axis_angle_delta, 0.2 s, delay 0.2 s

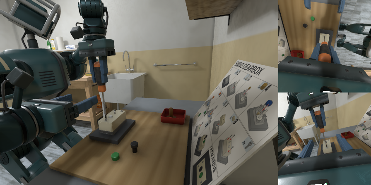R 411 -263 1051, 17 99 0, 99 -17 0, 76. L 418 -151 1086, -1 -2 -100, -96 29 0, 29. Base. Camera 641 -580 1159, -20 94 -26, 98 20 -6

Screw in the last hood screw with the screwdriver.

right position: 0.0 0.0 0.0
left position: 0.1 0.0 -0.9; rotation: 0.00 0.00 1.00 11.8; gripper: 0.1
base: 0.0 0.0 0.0
